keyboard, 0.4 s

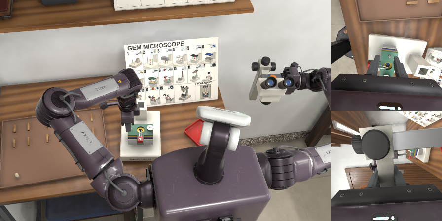R 416 1058 928, -100 0 -2, 0 100 0, 30. L -94 1231 831, 0 100 0, -7 0 100, 34. Base. Camera 1404, 4 81 59, 100 -4 0

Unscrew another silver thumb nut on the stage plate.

R> x30 L> d53 w8 e33
